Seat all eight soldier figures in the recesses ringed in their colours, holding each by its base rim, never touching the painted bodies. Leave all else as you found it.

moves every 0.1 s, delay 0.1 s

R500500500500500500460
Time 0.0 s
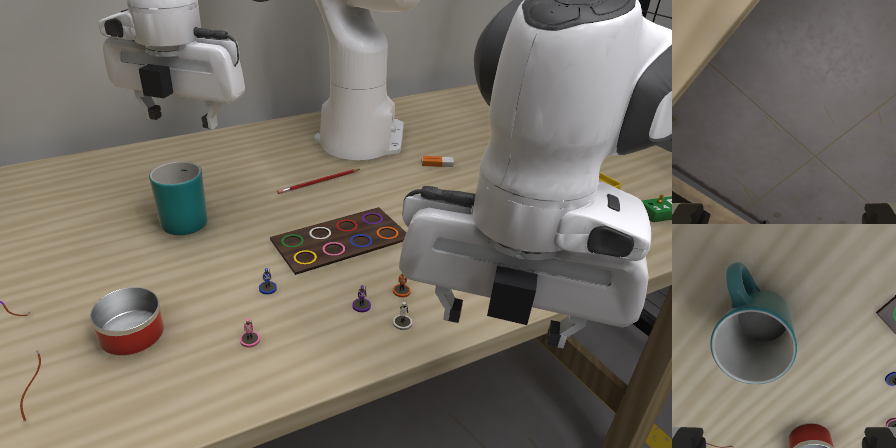C533 R445580440500600500594500466080e508461512 L540592346500600500594500466080e628496414

R504500496500500500460 L503500499
R510500489500500500460 L509500498
R518501478500499500500 L516500496
R526502468 L521500495
R531504463 L524500494
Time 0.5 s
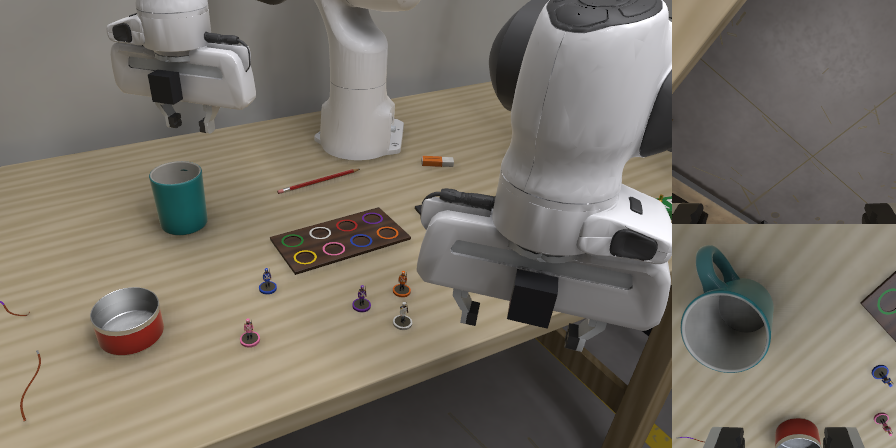C533 R453581430500600500594500466037e507461509 L546592345500600500594500466080e631493414

R532506462500499500500 L525500494
R532509462 L524500494
R532513463 L524499494
R530519465 L525500494
R527526467499499500500 L524500494
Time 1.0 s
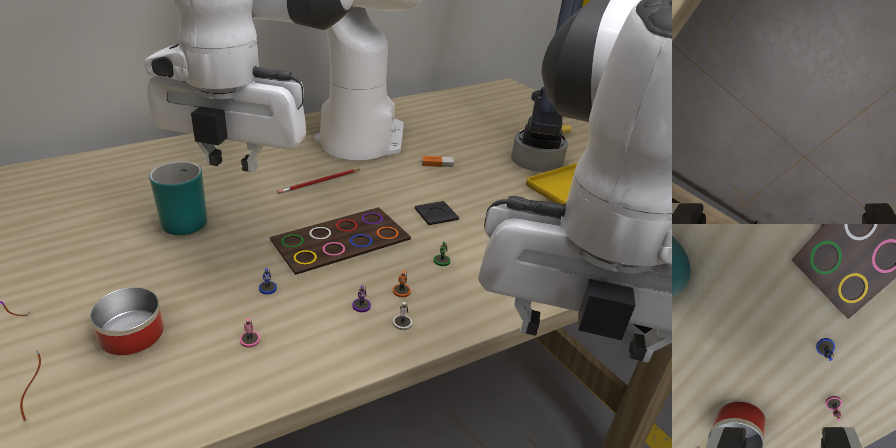C533 R470587410500600501594500467037e503464496 L560592341500600500594500466080e638487414

R522534474 L524500494
R515542483 L524500494
R508545491499499499500 L524500494
R502542497 L524500494
R499532500499499500500 L520500495
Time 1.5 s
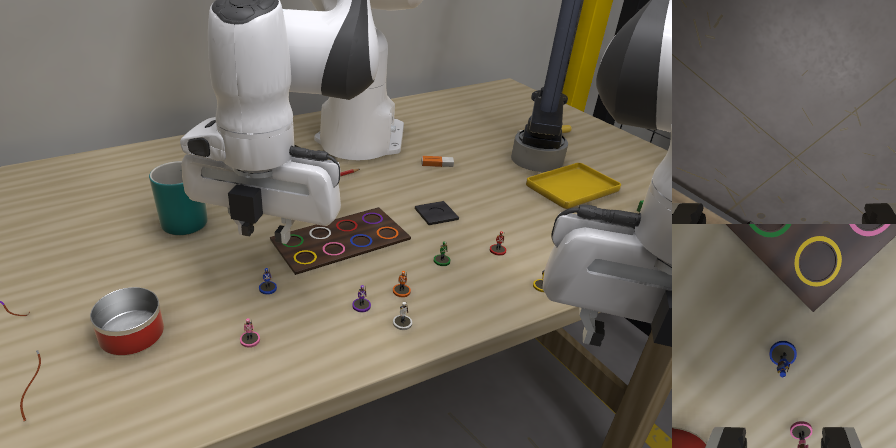C533 R478608401500600501595500468037e494473478 L574592338500600500594500466080e644483415

R499521501 L514500497
R499510500 L508500498
R499504500
hold
R500500501 L500500500
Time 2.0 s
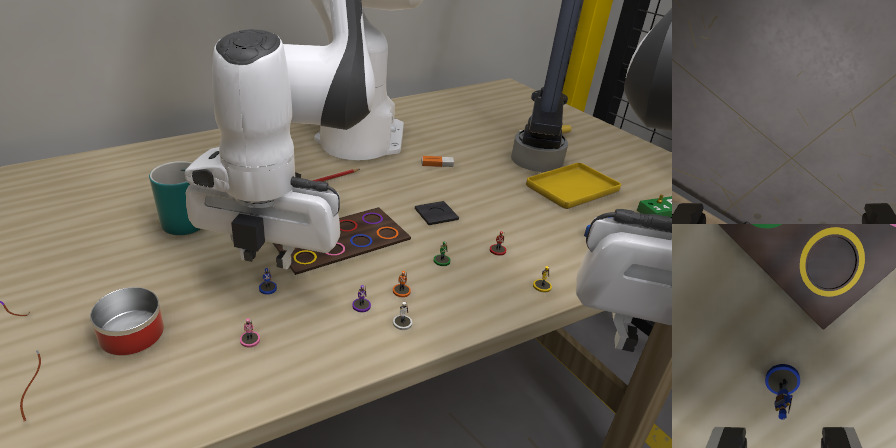C533 R477614401500600500595500469037e493476474 L578592337500600500594500466080e645482415

hold
R500503500
R500509500
R500516501
R499520500
R499520500
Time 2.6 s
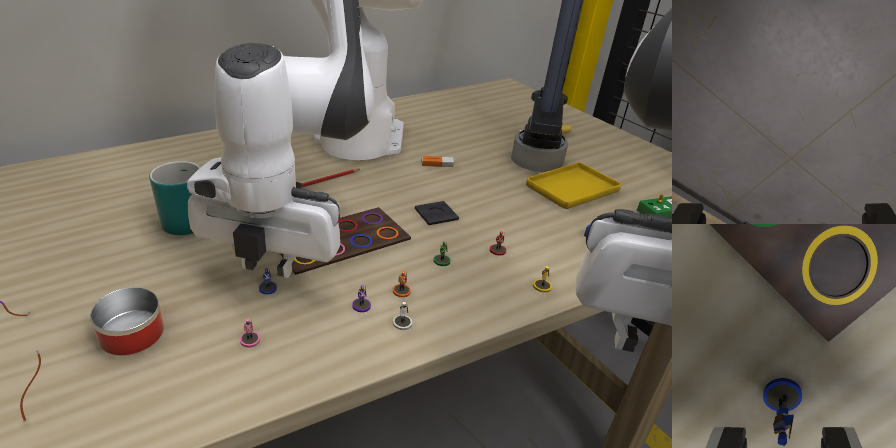C533 R477621401500600500595500469037e491480469 L578592337500600500594500466080e645482415

R500515500
R500509500
R500505500
R500503500
hold
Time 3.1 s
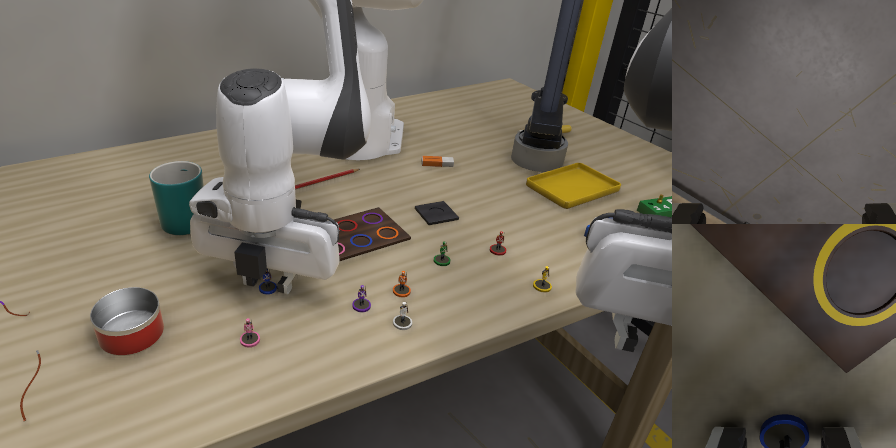C533 R477626401500600500595500469037e490483466 L578592337500600500594500466080e645482415

hold
R500500500500500500484
hold
hold
hold
hold
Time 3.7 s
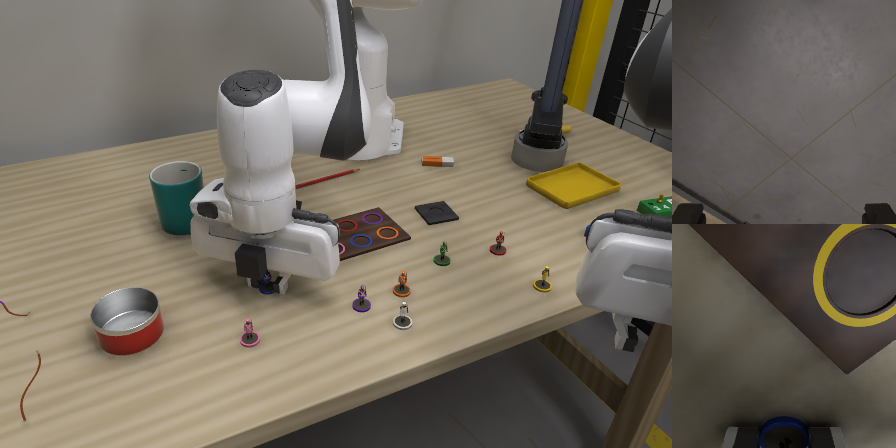C533 R477626401500600500595500469024e490483466 L578592337500600500594500466080e645482415

R500493501
R501483502
R510474507
R523472518
R533478526
R539488532
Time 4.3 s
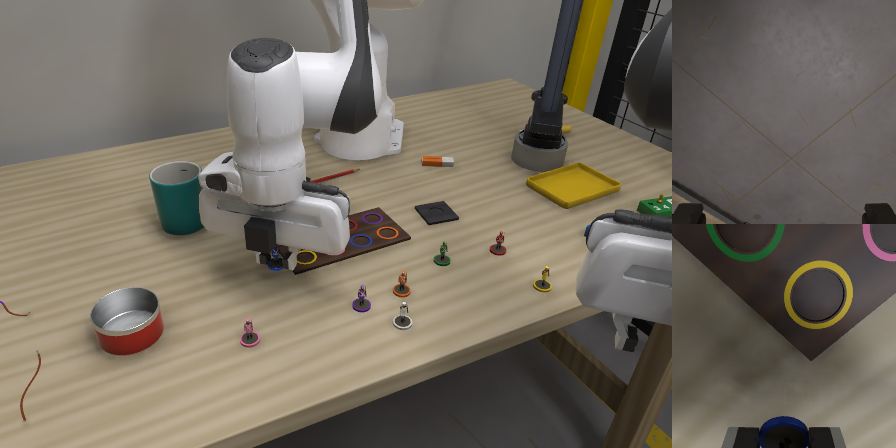C533 R482616405500600499595500469024e494475474 L578592337500600500594500466080e645482415

R542497534
R542503534
R539509532
R534515528
R524517520
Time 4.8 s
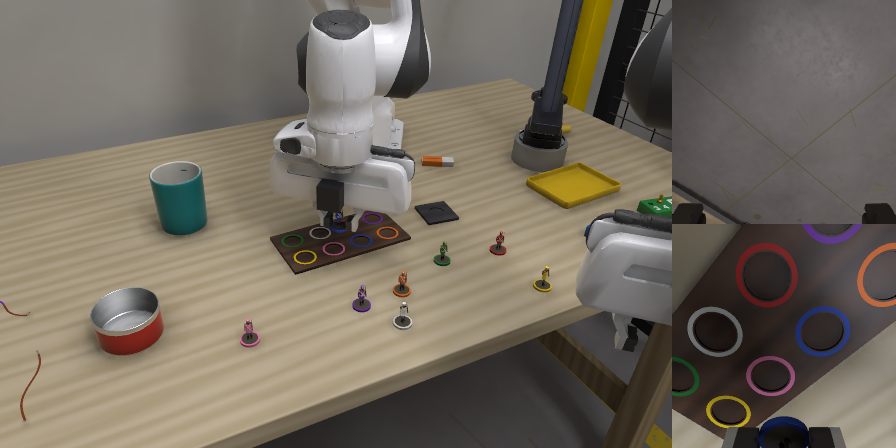C533 R506615425500600499595500469024e506469482 L578592337500600500594500466080e645482415

R513516510
R504511503
R501505501
hold
hold
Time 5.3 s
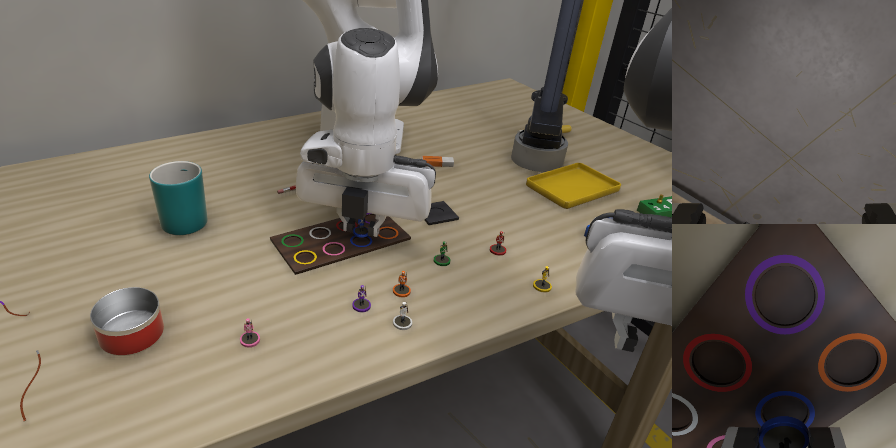C533 R511621429500600500595500469024e507472477 L578592337500600500594500466080e645482415

hold
R499502500
R499504499
R500505500
R500505500
R500505500
